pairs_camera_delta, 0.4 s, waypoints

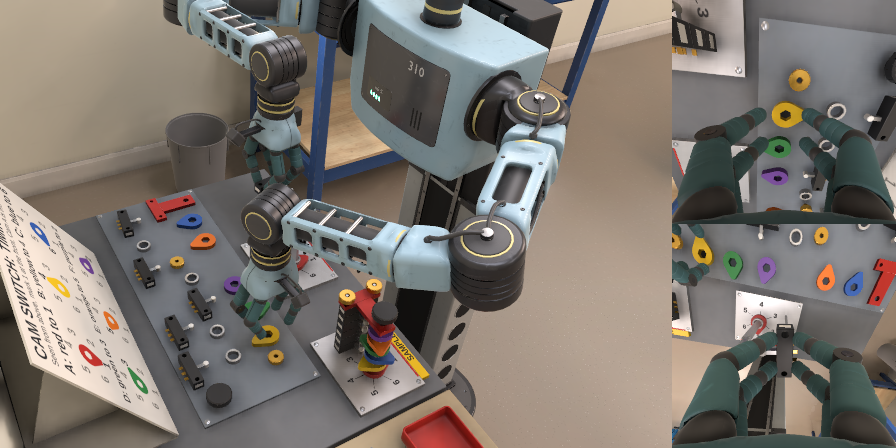R -110 -79 1157, -10 76 64, -68 -53 51, 13, tips 19 -13 131, 19 16 131, -19 15 131, -19 -15 131. L -109 151 1086, -9 75 66, -79 35 -50, 36, tips 19 26 131, 19 -26 132, -19 -25 131, -19 26 132. Camera 887, 9 -75 -65

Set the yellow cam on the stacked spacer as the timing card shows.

R: position x=+17 y=-6 z=+15 rotation rx=-0.8 ry=+8.9 rz=+7.0 grip=-13 thumb thumb_x=+0 thumb_y=+7 thumb_z=-2 index index_x=+0 index_y=-10 index_z=-4 middle middle_x=+0 middle_y=-10 middle_z=-4 ring ring_x=+0 ring_y=+9 ring_z=-4 | L: position x=+0 y=+0 z=+0 rotation rx=+0.0 ry=+0.0 rz=+0.1 grip=-1 index index_x=+0 index_y=+0 index_z=+0 middle middle_x=+0 middle_y=+0 middle_z=+0
